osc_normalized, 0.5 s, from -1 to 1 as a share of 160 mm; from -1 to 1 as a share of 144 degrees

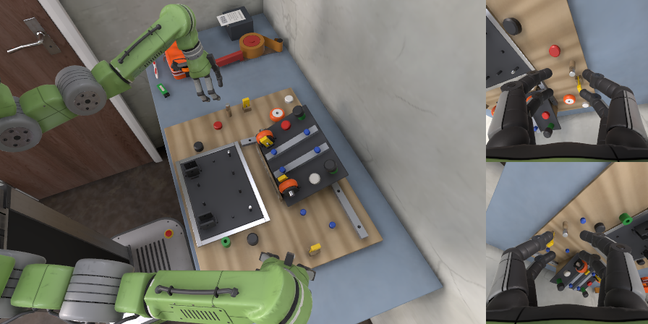R 537 -325 177, 21 23 -95, -74 67 0, 40, tips 18 -28 146, 18 28 146, -18 28 146, -18 -28 147. L 557 280 160, 17 -14 -97, 44 90 -5, 46, tips 18 31 147, 18 -31 147, -18 -31 147, -18 30 146. Base. Camera 464 -399 856, 11 48 -87, 93 -35 -8

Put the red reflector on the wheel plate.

[0.000, 0.000, 0.000, 0.000, 0.000, 0.000, 0.37, 0.000, 0.000, 0.000, 0.000, 0.000, 0.000, 0.000, 0.000, 0.000, 0.000, 0.000, 0.000, -0.012, -0.136, -0.380, 0.012, 0.067, 0.269, 0.27, 0.000, 0.000, 0.000, 0.000, 0.000, 0.000, 0.000, 0.000, 0.000, 0.000, 0.000, 0.000, 0.000, 0.000, 0.000]
